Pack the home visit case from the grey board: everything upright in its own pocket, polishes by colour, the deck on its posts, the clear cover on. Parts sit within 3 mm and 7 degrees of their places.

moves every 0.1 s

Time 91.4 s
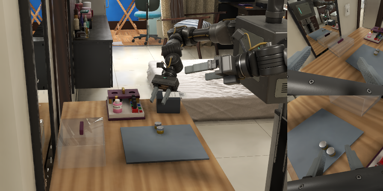C520 R518660653465561429411500545045e547611766 L539587524420532550559538571110e633612479

R511501486500493500500e491500490
R505500494e496500496
R502500498e499502498
hold
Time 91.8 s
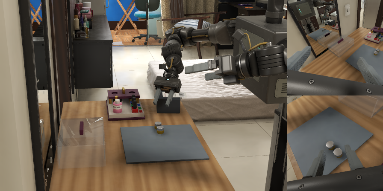C520 R520660650469561427408500539045e544612763 L539587524420532550559538571110e633612479

hold
hold
R497511493
R494523486
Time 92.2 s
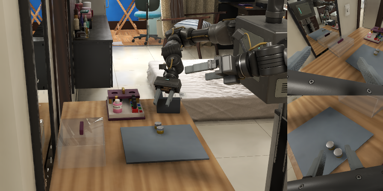C520 R520661649469561427408500539045e544613763 L539587524420532550559538571110e633612479

R492534482
R492536484
R495532488
R498526493500500500500
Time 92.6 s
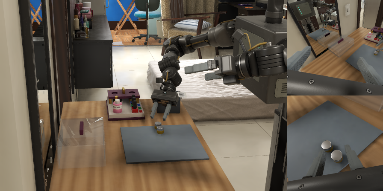C520 R517675642469562427408500539045e543624756 L539587524420532550559538571110e633612479

R499518497
R499512498
R500506499
hold
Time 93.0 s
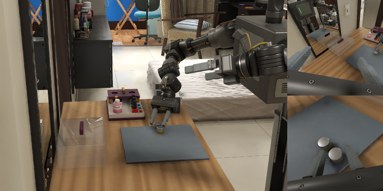C520 R517681641469562427408500539045e544628755 L539587524420532550559538571110e633612479

hold
R500499501500500500479
hold
hold
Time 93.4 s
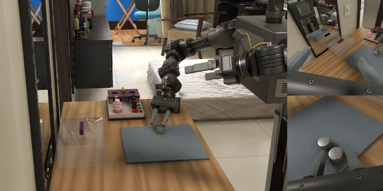C520 R517680641469562427408500539035e544628755 L539587524420532550559538571110e633612479

hold
hold
hold
R500500500500500500493
R500500500500500500504
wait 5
R499485500
R498469503500501500500
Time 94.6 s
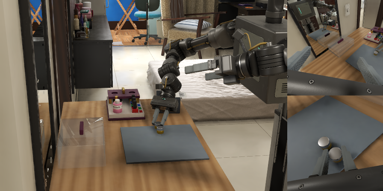C520 R517679641469562427408500539028e543627755 L539587524420532550559538571110e633612479

R491457512500504500500e492466510
R483456524500507500500
R474464536500511500500
R468474544500513500500
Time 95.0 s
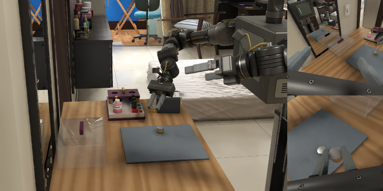C520 R511663650463561430412500547028e543614761 L539587524420532550559538571110e633612479

R464484548500515500500
R463489550500516500500
R463493551500516500500
R463494552501516500500
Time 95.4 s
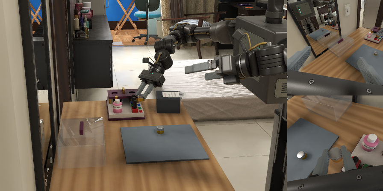C520 R496657669449561440424500565028e551607771 L539587524420532550559538571110e633612479

R464495551501516500500e516488515
R463494551500517500500e514488513
R463495551500516500500e513490512
R463497552500516500500
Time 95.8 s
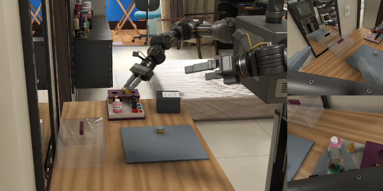C520 R482655690438562452440501580028e557603776 L539587524420532550559538571110e633612479

R465500551500516500500
R465504550500516500500
R471513543501514500500
R478520533501511500500
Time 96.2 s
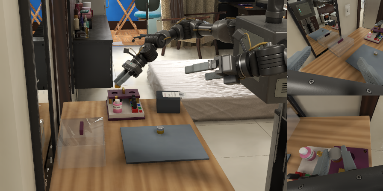C520 R468657709429562466457501590028e559603778 L539587524420532550559538571110e633612479

R488521519
R495517508
R500510501
hold
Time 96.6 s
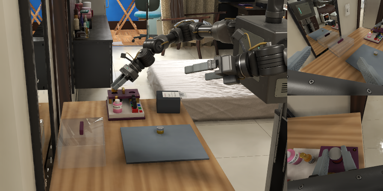C520 R465664714428562470462500593028e559605778 L539587524420532550559538571110e633612479

hold
R500500499
hold
R500500500
hold
R500502500499501501500
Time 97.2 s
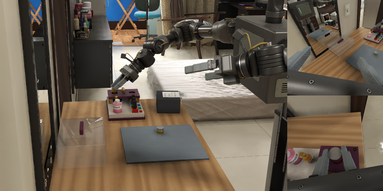C520 R465664714428562470462500592028e559606778 L539587524420532550559538571110e633612479

R500504500
R500506500
R500506500
R500507500
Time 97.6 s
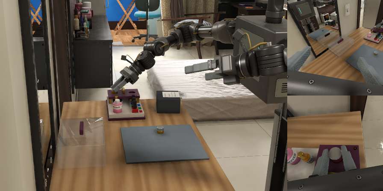C520 R465666714427561470463501593028e559607777 L539587524420532550559538571110e633612479

R500507500
R500505500
hold
hold
R500502500500500500500
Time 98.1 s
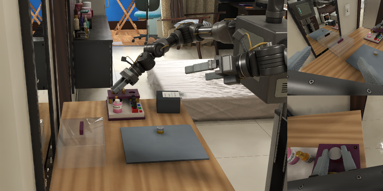C520 R465668714427561470463501593028e559608777 L539587524420532550559538571110e633612479

hold
hold
R500502500500500500510
R500502500500500500508
hold
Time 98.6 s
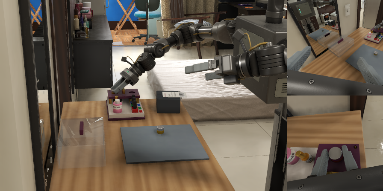C520 R465668714426561470463500593037e560608777 L539587524420532550559538571110e633612479

hold
hold
hold
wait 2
R502486498
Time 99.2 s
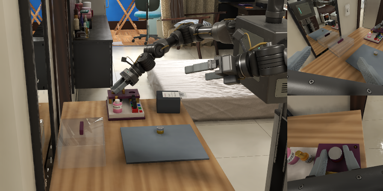C520 R465668713426561470463501593036e559608777 L539587524420532550559538571110e633612479

R505473494500498500500
R515469480501495500500
R526477465501491499500e497489500
R533487455501489498500e493492497
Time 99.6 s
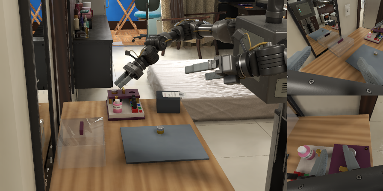C520 R472658704429561465455500589036e560604778 L539587524420532550559538571110e633612479

R535494452501488498509
R536501452501488499500
R536503452501488499500
R537503452501488499500
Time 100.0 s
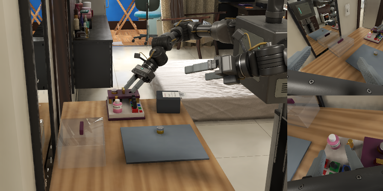C520 R486657685437563455441499581045e556604775 L539587524420532550559538571110e633612479

R537503452501488499500
R536504452501488499500
R537504451501488498500e476506478
R537503451500488498500e474504475
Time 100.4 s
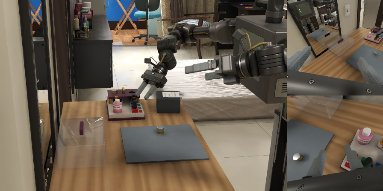C520 R501659666446565446429499571045e548607768 L539587524420532550559538571110e633612479

R537502452500487499500
R536503453501488499500
R535503454501488499500
R532503459501489499500
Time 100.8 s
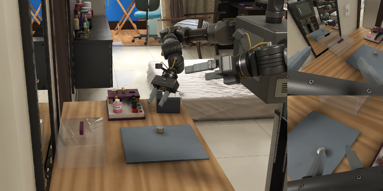C520 R515660647456566439418500558045e537610755 L539587524420532550559538571110e633612479

R528503465501491499500
R520501475500494499500
R513500484500496499500
R507500493
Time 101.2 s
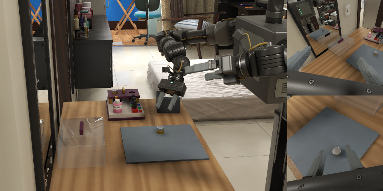C520 R523661638462567436414500551045e530612745 L539587524420532550559538571110e633612479

hold
R500500500
hold
hold
R496512493
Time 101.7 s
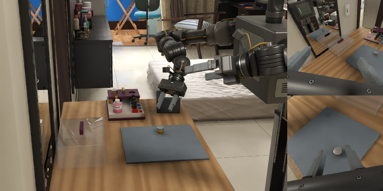C520 R523661638462567436414500551045e530611744 L539587524420532550559538571110e633612479

R492524487e503523492
R491534485
R491535487
R494532490
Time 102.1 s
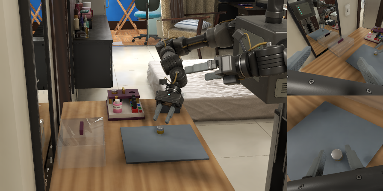C520 R519674632463567436414500551045e532622741 L539587524420532550559538571110e633612479

R496526494
R498518498500500501500
R500511499
R500505500
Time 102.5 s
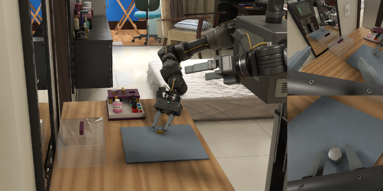C520 R519680631462567436414500551045e535630740 L539587524420532550559538571110e633612479

hold
R500500500
R500499500500500500479
hold
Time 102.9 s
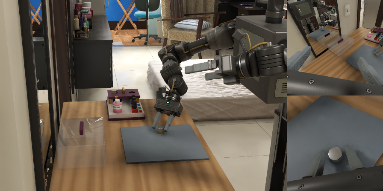C520 R519681631462567436414500551045e535630740 L539587524420532550559538571110e633612479

hold
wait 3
R500500500500500500493
hold
hold
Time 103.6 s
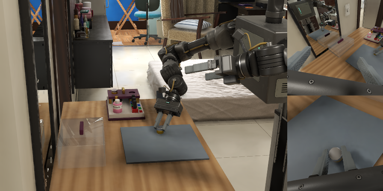C520 R519681631462567436414500551028e535630740 L539587524420532550559538571110e633612479

R497488508500502500500
R493476519500506500500
R486471534500510500500
R482475545500514500500
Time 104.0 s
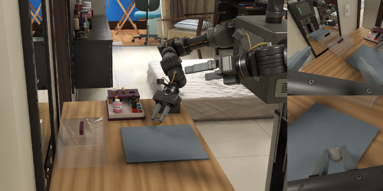C520 R515672640456567440419500559028e535624745 L539587524420532550559538571110e633612479

R479479553500516500500e511469534
R479481556500517500500
R479483556500517500500
R478483555501517500500
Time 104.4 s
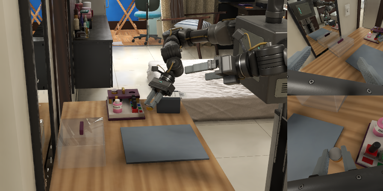C520 R506665662443567451435500576028e541613759 L539587524420532550559538571110e633612479

R479483555501517500500
R479483555500517500500
R479483556500518500500
R479484556500517500500
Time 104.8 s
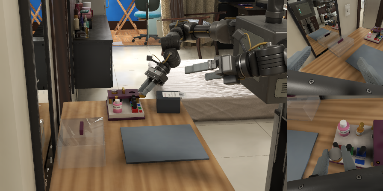C520 R498658684434567466454500589028e549604770 L539587524420532550559538571110e633612479

R478484557501517500500e521479519
R479487556501517500500e520482518
R480494557500518500500
R481503555500517500500
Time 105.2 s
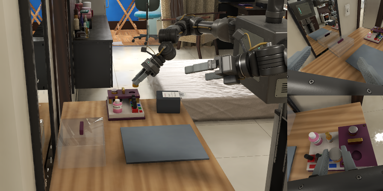C520 R490654706428567482477500597028e558598778 L539587524420532550559538571110e633612479

R485516544500513500500
R489525530500509500500
R495525514500505500500
R498519505
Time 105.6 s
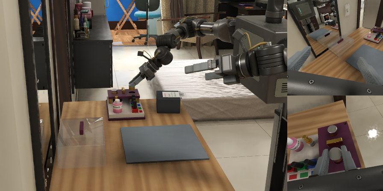C520 R486662717426567491488500599028e563600781 L539587524420532550559538571110e633612479

R500510500
hold
R501500500
hold
hold
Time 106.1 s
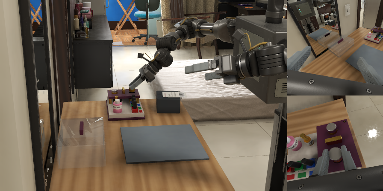C520 R486664717426567491488500599028e564602781 L539587524420532550559538571110e633612479

R500502500
R501504500
R501506500
R500506500501500501500
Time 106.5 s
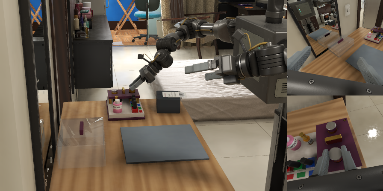C520 R486666717426567491488500599028e564602781 L539587524420532550559538571110e633612479

R500507500
R500507500
R500505500
hold
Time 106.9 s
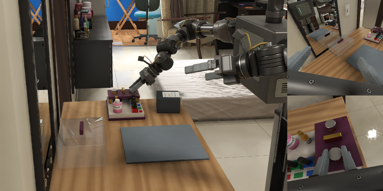C520 R486668717426566491488499599028e564603781 L539587524420532550559538571110e633612479

hold
hold
R500502500500500499510
R500502500500500499508
hold
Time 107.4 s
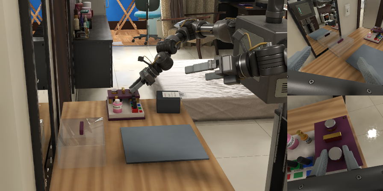C520 R486668717426567491488499599038e564604781 L539587524420532550559538571110e633612479

hold
hold
hold
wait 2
R500486500
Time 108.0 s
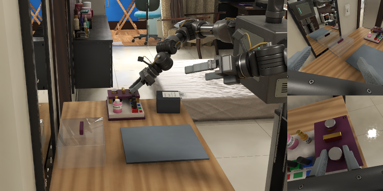C520 R486668717426567492488499599036e564604781 L539587524420532550559538571110e633612479

R499472497
R495468483500500501500
R490474465500500501500e462492476
R484483451500500502500e448495463
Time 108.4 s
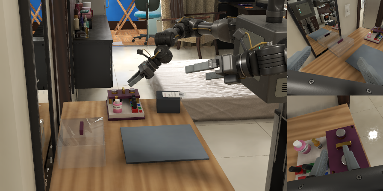C520 R485658711426566491488500599036e557600777 L539587524420532550559538571110e633612479

R482489445500500502500e444496454
R482495443500500502500e446499447
R483494443500500502540e450497444
R484496443500500502540e455497442
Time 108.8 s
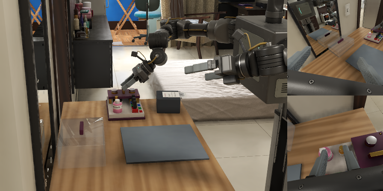C520 R477654686423564491487499599037e536599757 L539587524420532550559538571110e633612479

R483496443500500503540
R483497443499500502540e468493441
R483497443500500502538e471488440
R483496444500500503500e478489440
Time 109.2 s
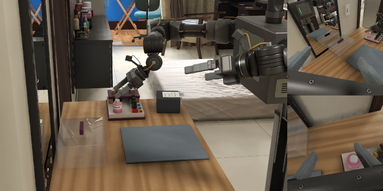C520 R470653663422561490487499599093e523596733 L539587524420532550559538571110e633612479

R483495442
R483496443499500502500
R483496443499500502500
R484497444499500503500
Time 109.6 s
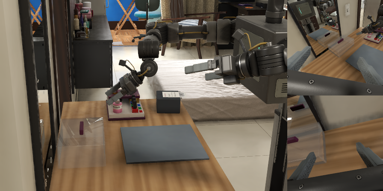C520 R463651640420559490488500599095e517595710 L539587524420532550559538571110e633612479

R484496444500500503500
R483496443500500503500
R483496443
R483497444499499502500
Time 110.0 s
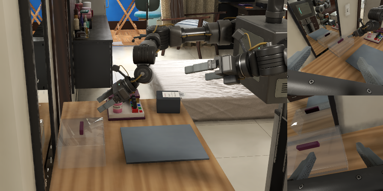C520 R456650617418556490488499599095e517596688 L539587524420532550559538571110e633612479

R483496445499499503500
R485496451
R487496458499500502500
R491497470499500502500
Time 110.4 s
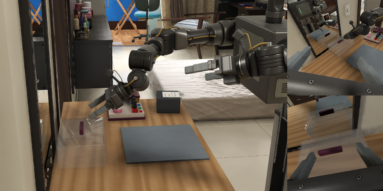C520 R451649598416554490488500599095e522595668 L539587524420532550559538571110e633612479

R494498480
R497499492
R498500499
hold
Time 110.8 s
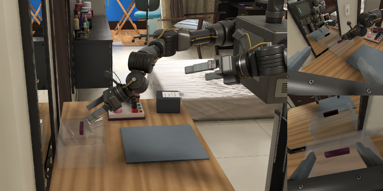C520 R449648595416553490488500599095e524596663 L539587524420532550559538571110e633612479

hold
hold
R490512498
R480523497
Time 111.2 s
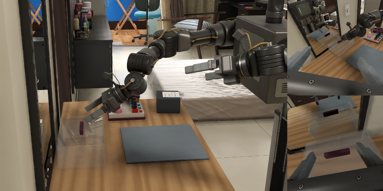C520 R447651594416553490488500599095e524596662 L539587524420532550559538571110e633612479

R478530497
R483527498
R491522499
R496514500
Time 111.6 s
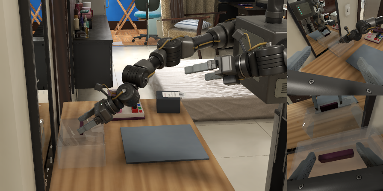C520 R441661593416553490488500599095e528604656 L539587524420532550559538571110e633612479

R499507501
hold
hold
R500500500500499500477
hold
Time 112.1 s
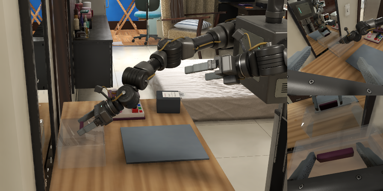C520 R441662593416553489487500599095e528605655 L539587524420532550559538571110e633612479

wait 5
R500499500500500500490
hold
hold
hold
hold
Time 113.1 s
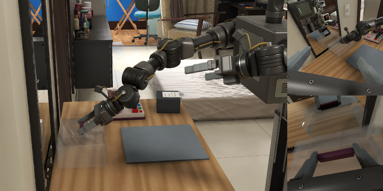C520 R441662593416553489487500599080e528605656 L539587524420532550559538571110e633612479

R500484501
R501468504
R504454515
R511453528
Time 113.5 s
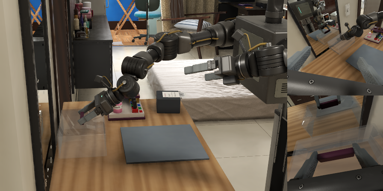C520 R442651596416554489487500599080e525598660 L539587523420532550559538571110e633612479

R514459542
R517469551
R518480557
R519486558
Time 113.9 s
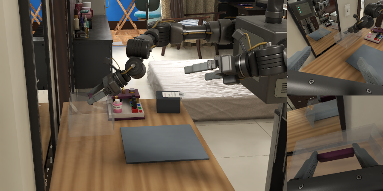C520 R449640616416553488486500599080e518590683 L539587524420532550559538571110e633612479

R519490558
R520491558
R520491558
R520492558e506493554
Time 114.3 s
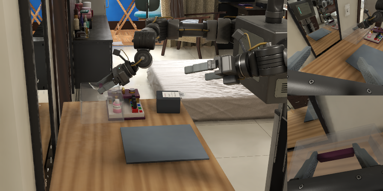C520 R457637639416553488486500599080e516589706 L539587524420532550559538571110e633612479

R519491558e509491554
R520491559e512482554
R520491559e516483555
R521492559e520487556
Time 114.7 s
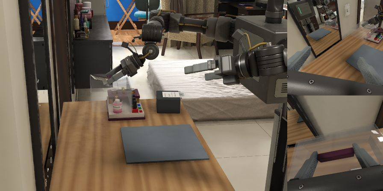C520 R464635662416553488486500599080e521584728 L539587524420532550559538571110e633612479

R520492558e524494557
R520493559e531498560
R520494559
R520496557
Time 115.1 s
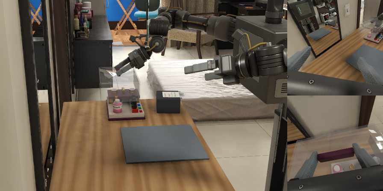C520 R471633682416553488486500599080e532583751 L539587524420532550559538571110e633612479

R518501551
R515507542
R510512527500500500500
R504512512
